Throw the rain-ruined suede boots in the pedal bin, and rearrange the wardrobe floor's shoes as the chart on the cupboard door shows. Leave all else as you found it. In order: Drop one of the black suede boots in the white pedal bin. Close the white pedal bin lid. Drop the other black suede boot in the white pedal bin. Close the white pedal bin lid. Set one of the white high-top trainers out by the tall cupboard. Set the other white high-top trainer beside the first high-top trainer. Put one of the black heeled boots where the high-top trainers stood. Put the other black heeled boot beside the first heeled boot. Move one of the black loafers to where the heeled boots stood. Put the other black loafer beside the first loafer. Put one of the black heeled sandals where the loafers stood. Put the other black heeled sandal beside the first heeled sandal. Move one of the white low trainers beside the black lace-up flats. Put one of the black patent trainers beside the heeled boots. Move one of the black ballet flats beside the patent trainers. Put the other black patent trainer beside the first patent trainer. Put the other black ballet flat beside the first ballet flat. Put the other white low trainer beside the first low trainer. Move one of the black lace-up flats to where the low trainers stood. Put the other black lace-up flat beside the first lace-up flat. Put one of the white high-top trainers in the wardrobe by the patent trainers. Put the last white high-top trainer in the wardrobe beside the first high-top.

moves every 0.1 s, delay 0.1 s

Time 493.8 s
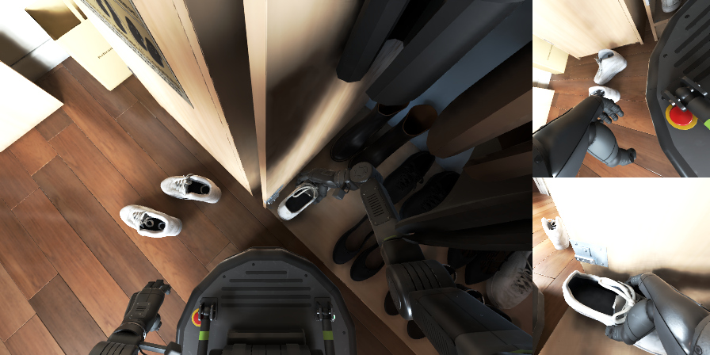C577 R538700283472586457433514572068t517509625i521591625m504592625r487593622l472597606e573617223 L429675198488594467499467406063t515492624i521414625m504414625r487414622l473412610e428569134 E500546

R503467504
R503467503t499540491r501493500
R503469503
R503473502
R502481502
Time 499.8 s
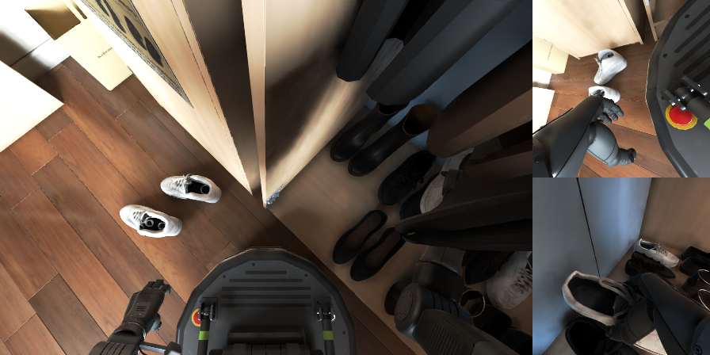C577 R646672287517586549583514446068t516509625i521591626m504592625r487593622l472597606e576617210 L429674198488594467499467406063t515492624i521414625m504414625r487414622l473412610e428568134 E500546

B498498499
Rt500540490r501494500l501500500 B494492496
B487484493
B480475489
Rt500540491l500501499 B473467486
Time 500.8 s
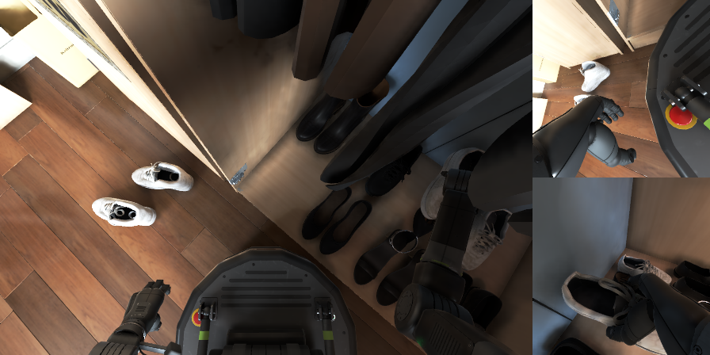C577 R646672287517586548583514446068t515508624i521591626m504592625r488593622l473598606e576617210 L429674198488594467499467406063t515492624i521414625m504414625r487414622l473412610e428568134 E500546

B456448477
B458450478
B460452480
B464456481
B469462484
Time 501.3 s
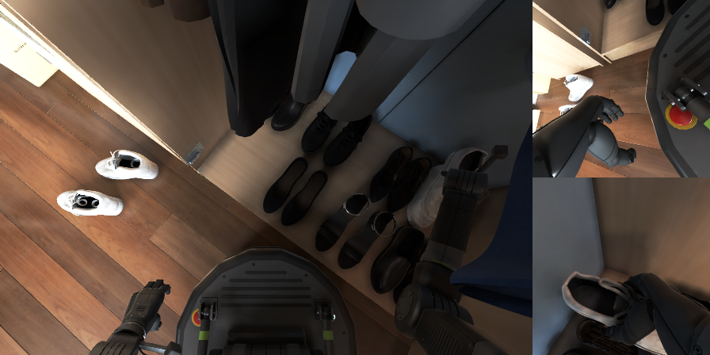C577 R646672288517586549583514446068t515508624i521591626m504592625r488593622l472597606e576617210 L429674198488594467499467406063t515492624i521414625m504414625r487414622l473412610e428568134 E500546

B475469487
B481476490
B487484493
B494492496
hold
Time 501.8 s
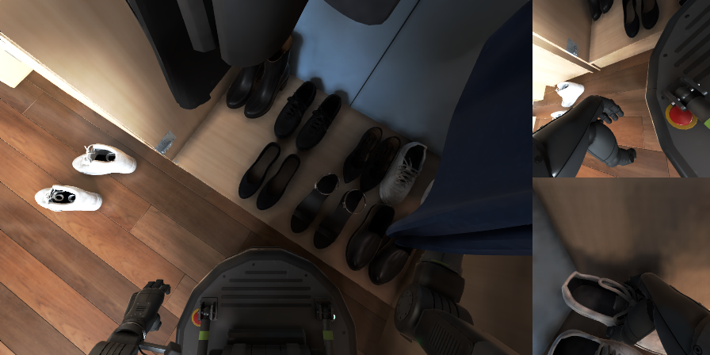C577 R645672288517586549583514446068t515508624i521591626m504592625r488593622l472597606e576617211 L429674199488594467500467406063t515492624i521414625m504414625r487414622l473412610e428569135 E500546

hold
hold
Rt501541491l499502499
hold
hold
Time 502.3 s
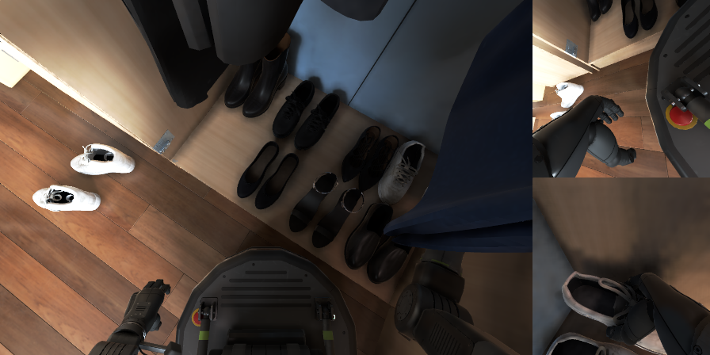C577 R646672287517586548583514446068t515508624i521591626m504592625r488593622l472598606e576617210 L429674198488594467499467406063t515492624i521414625m504414625r487414622l473412610e428568134 E500546

R501507501
R502517503500499500500
R503525505500498500500
R504529505
R504533505500499500500
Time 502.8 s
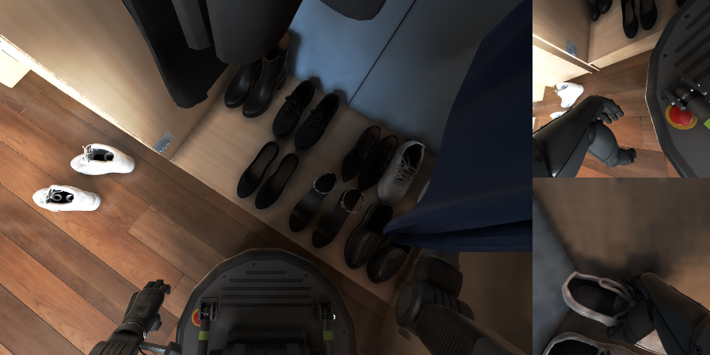C577 R647679289516586549584514447068t515508624i521591626m504592625r488593622l472598605e577617213 L429674198488594467499467406063t515492624i521414625m504414625r487414622l473412610e428568134 E500546

R504535505500499500500
R503532505500499500500
R502528504500499500500
R501523502
R501517501
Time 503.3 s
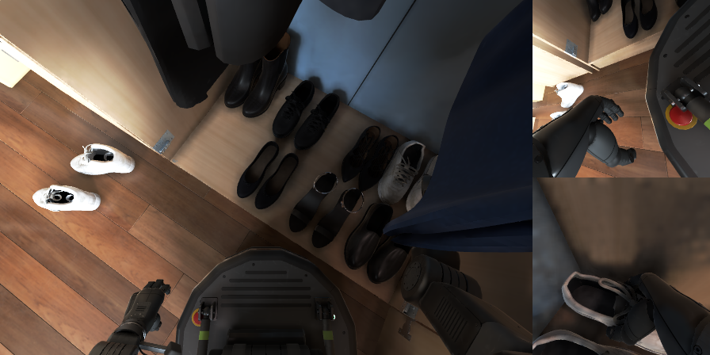C577 R648697292515586549585514449068t515508624i521591626m504592625r488593622l472599605e580614225 L429674198488594467499467406063t515492624i521414625m504414625r487414622l473412610e428568134 E500546

R500511500
R499507500
R498503501t502541491l500502499
R497500501
R496499502
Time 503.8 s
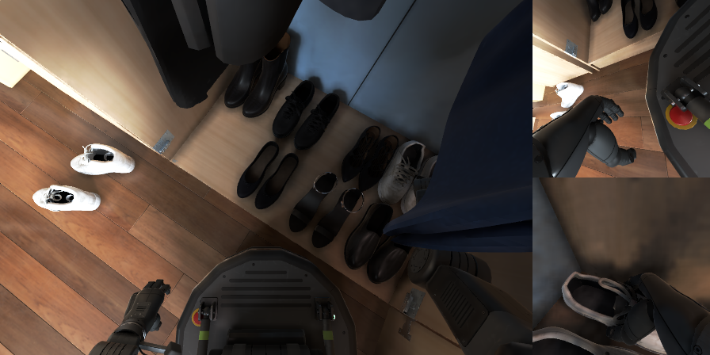C577 R648705292515586549585514449068t515508624i521591626m504592625r488593622l472599605e583611232 L429674198488594467499467406063t515492624i521414625m504414625r487414622l473412610e428568134 E500546

R496500502t501531495i499482500m501492500r500496500l500498501
R498499502t500511499i500494500m500497500r500498500l500499501
Rt500499500i500501500m500501500r500501500l500499500
Rt500499500i500501500m500501500r500501500l500502499
Rt500499500i500502500m500502500r500502500
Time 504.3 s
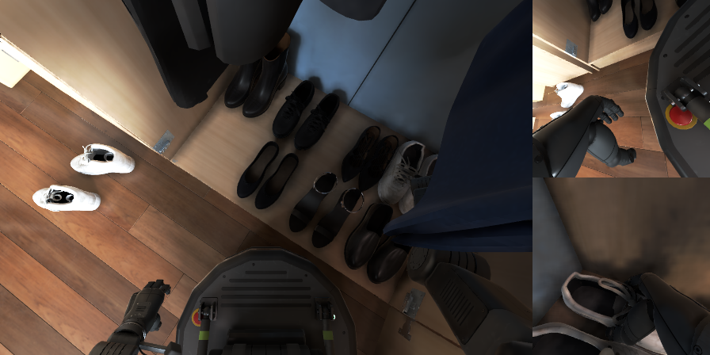C577 R647705293515586549585514449071t516506624i521592625m504593626r488594622l472599605e582611233 L429674198488594467499467406063t515492624i521414625m504414625r487414622l473412610e428568134 E500546

Ri500502500m500502500r500503500
R499497500t500497500i500505500m500505500r500505500l500504498
R499491498t500493500i500506500m500506500r500505500l500504498
R498484497t499494500i500504500m500503500r500503500l500504498
R497476495t499499500i500495500m500496500r500496500l500495502
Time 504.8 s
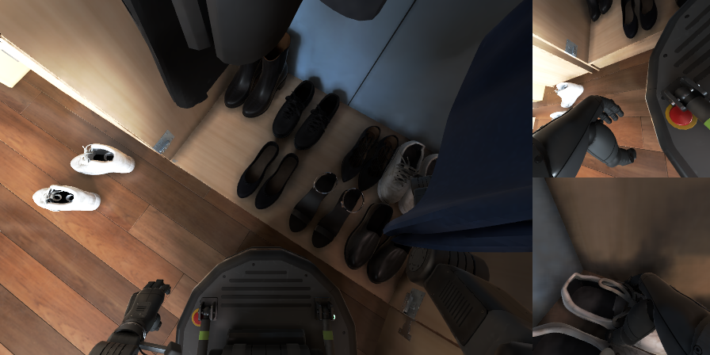C577 R647704293515586549585514449082t516502624i521598625m504599626r487600622l472603603e582612231 L429674198488594467499467406063t515492624i521414625m504414625r487414622l473412610e428568134 E500546

R495468495t500502500i500495500m500496500r500496500l500491505
R496462494t500502500i500496500m500496500r500496500l500492504e492507469
R496461495i500497500m500496500r500496500e495505473
R497465496i499500500m500501500r500496500
R498472497t500509501i500496501m500499500l500498501
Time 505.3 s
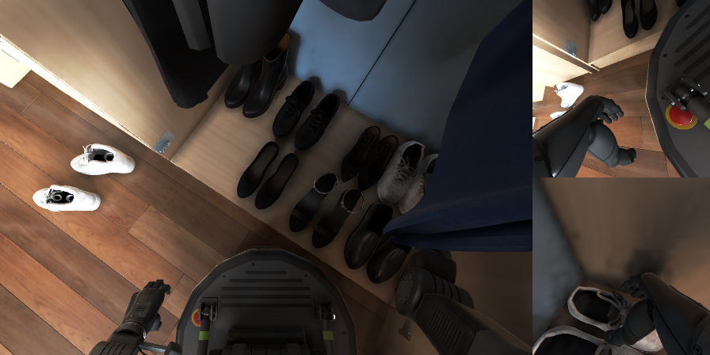C577 R645687290515586549585514449078t515501624i521594626m504595626r488596622l472596607e577617217 L429675198488594467499467406063t515492624i521414625m504414625r487414622l473412610e428569134 E500546

R499483499t500501500i500499500m500498500
Rt500505500i500498500m500498499
Rt500510500i500495500m500497500
Rt500497500i500501500m500499500
hold
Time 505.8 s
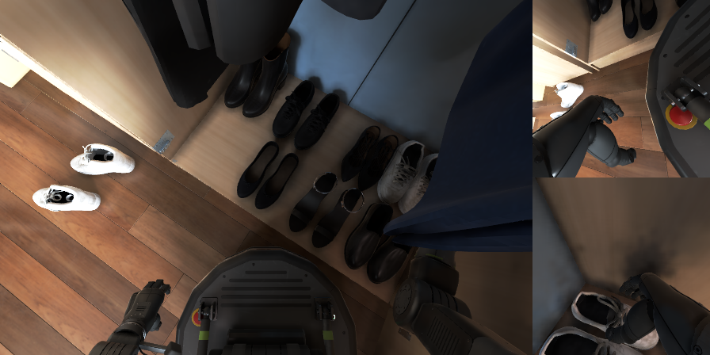C577 R644680290515586549585514449069t515508625i521590626m504593625r488593622l472594608e576617213 L429674198488594467499467406063t515492624i521414625m504414625r487414622l473412610e428568134 E500546

hold
R500498501
hold
hold
hold
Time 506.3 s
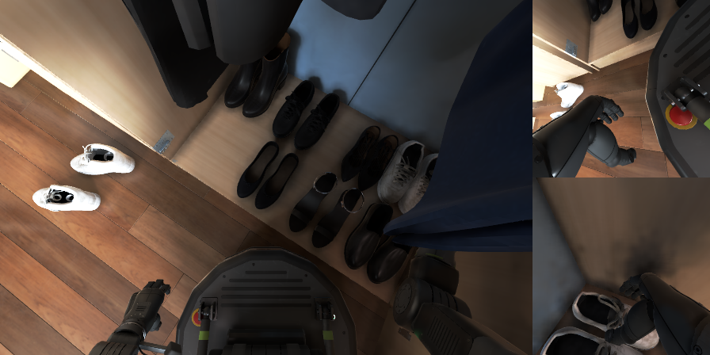C577 R645680290515586549585514449075t515502625i521592626m504592625r488593622l472594608e576617213 L429674198488594467499467406063t515492624i521414625m504414625r487414622l473412610e428568134 E500546

hold
R499498501500499500500
R498499502499497500500
R496500503497494501500
R494501504496492501500
R492501506496489501500e501500500
R490501508495487502500e500500501
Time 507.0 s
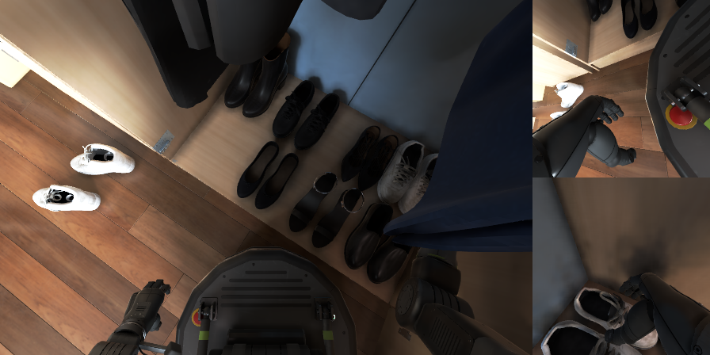C577 R643680291511588547589513455075t515502625i521592626m504592625r488593622l472594608e577617213 L429674198488594467499467406063t515492624i521414625m504414625r487414622l473412610e428568134 E500546

R488501509494485502500e502499501
R487501509493482501500e503499500
R486501509493480501500e504499499
R484501510492478501500e504499500
R483500511492476501500e504499500
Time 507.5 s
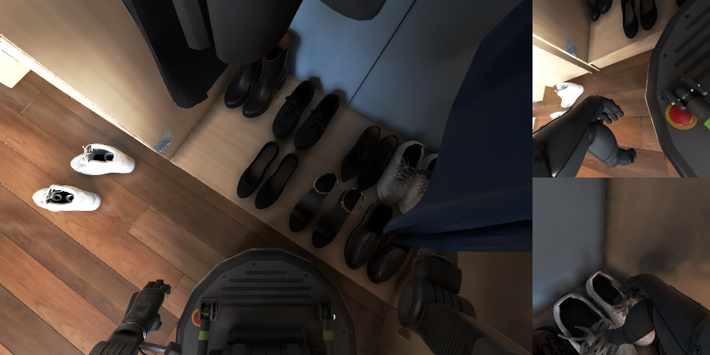C577 R636682295496593537598512482075t515502625i521592626m504592625r488593622l472594608e578617213 L429675198488594467499467406063t515492624i521414625m504414625r487414622l473412610e428568134 E500546

R481500511492474500500e504499500
R480501510492472500500e505499499
R480501509492470499500e505498499
R480500509493469498500e505498500
R479498509494468497500e505498499
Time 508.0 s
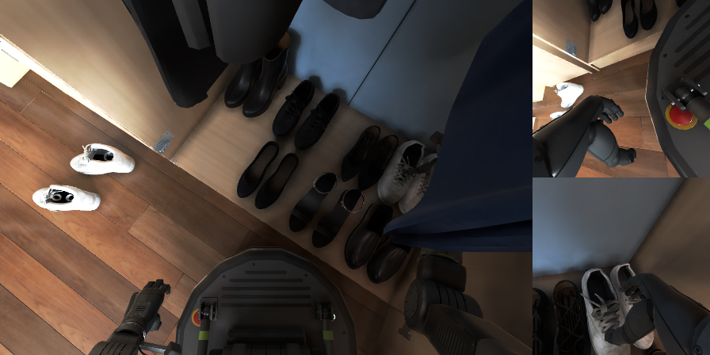C577 R625683300482597517595512529075t515502625i521592626m504592625r488593622l472594608e580616213 L429674198488594467499467406063t515492624i521414625m504414625r487414622l473412610e428568134 E500546

R478499508494467496500e505498499
R479498507495466495500e506498499
R480497507496466495500e506498500
R481497506497465494500e506498500
R482497507498466493500e506498500
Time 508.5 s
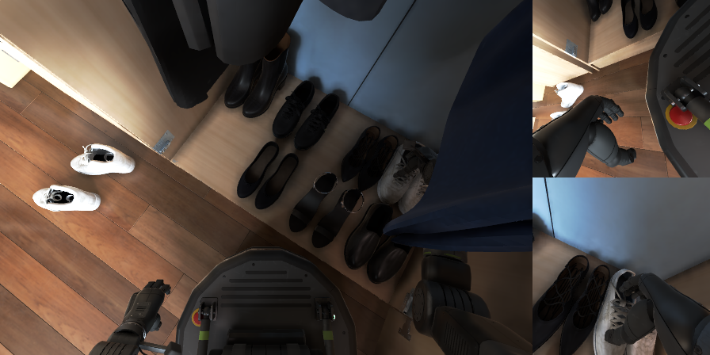C577 R614683304486599496562512577075t515502625i521592626m504592625r488593622l472594608e583615213 L429675198488594467499467406063t515492624i521414625m504414625r487414622l473412610e428569134 E500546

R482497506499466492500e506498500
R483496506500466492500e505498500
R484496506501467491500e505498500
R484496506502468491500e505498500
R485496505503469491500e506498499
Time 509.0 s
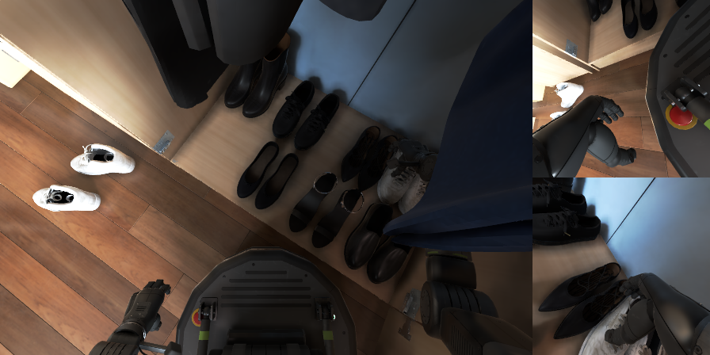C577 R606682307506599492507508599075t515502625i521592626m504592625r488593622l472594608e586614214 L429675198488594467499467406063t515492624i521414625m504414625r487414622l473412610e428569134 E500546

R487495505504471491500e506498499
R488496505505473491500e505498500
R488495506505474491500e504498500
R489495506505476491500e504498500
R489495506505477492500e504499500
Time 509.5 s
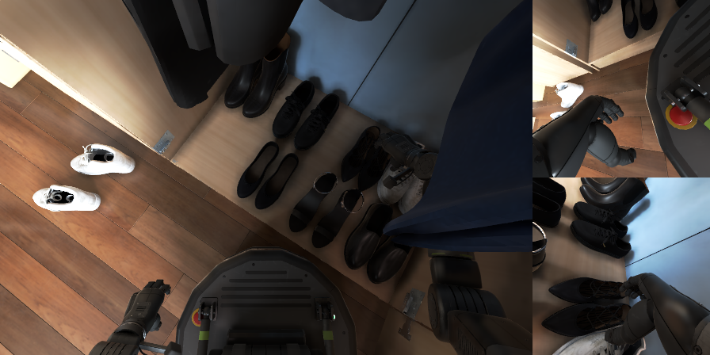C577 R599680311524597507456505590075t515502625i521592626m504592625r488593622l472594608e589613213 L429675198488594467499467406063t515492624i521414625m504414625r487414622l473412610e428569134 E500546

R490495505506479493500e504499500
R491495504506482493500e504498500
R492495504505484493500e503498500
R493496504505486494500e503499500
R494497503504488495500e502499500
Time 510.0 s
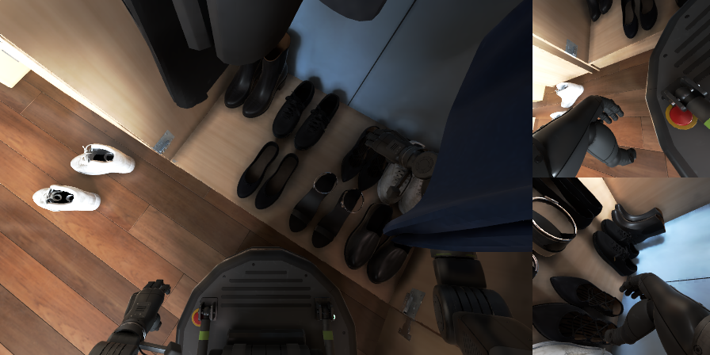C577 R594678314531591526427505569075t515502625i521592626m504592625r488593622l472594608e591612213 L429675198488594467499467406063t515492624i521414625m504414625r487414622l473412610e428569134 E500546

R495497502504490496500e502499500
R496497502503492497500e502499500
R497498501502494497500e501500500
hold
R499498500501499500500
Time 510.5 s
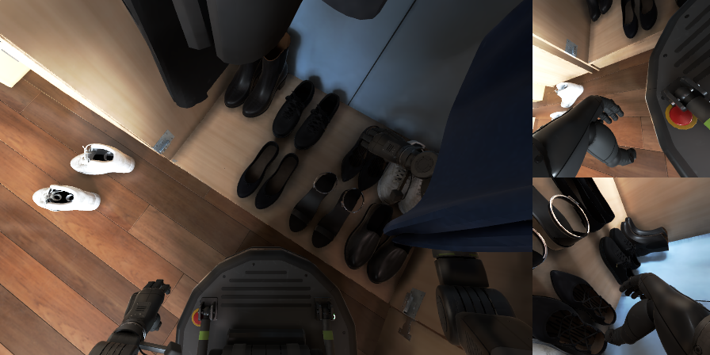C577 R592677316532587537417507555075t515502625i521592626m504592625r488593622l472594608e592611213 L429674198488594467499467406063t515492624i521414625m504414625r487414622l473412610e428568134 E500546

hold
hold
R498507502t500501500i500499500m500497500r500497500l500498501
R497515503t500503500i500493500m500495500r500496500l500496501
R496517504500499499500i500492500r500496500l500496501
